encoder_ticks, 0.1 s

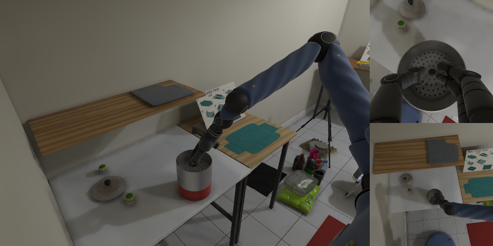R joints 137 32 -126 124 -50 1 -113, 740 -81 196, 44 18 -88, 38 -93 0, 24, tips 0 -24 177, 15 23 178, -15 22 178. Torso joints 522. Base. Camera 198 529 851, 61 -62 -49, -73 -68 -3
3601,2416,620,3456,1477,2062,760,24,0,-24,177,15,23,178,-15,22,178,522,0,0,2048

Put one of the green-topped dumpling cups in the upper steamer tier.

3608,2399,631,3430,1465,2072,773,42,0,-37,177,15,36,179,-15,36,179,522,0,0,2048
